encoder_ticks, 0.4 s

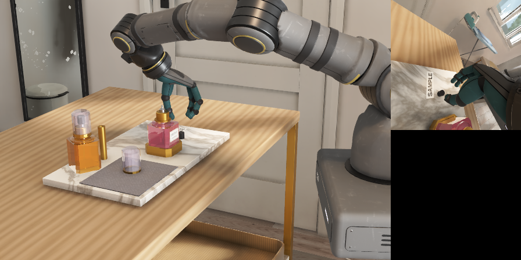R joints -12 62 -57 66 16 92 116, 460 -217 893, 0 0 -100, -89 -45 0, 28, tips 13 19 104, 20 60 105, 6 60 105. Torso joints 504. Camera 304 1022 1298, 9 -94 -33, -100 -9 -2
1915,2750,1395,2795,2231,3100,3372,28,13,19,104,20,60,105,6,60,105,504

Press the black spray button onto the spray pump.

1919,2771,1406,2799,2242,3079,3383,28,13,19,104,20,60,105,6,60,105,504
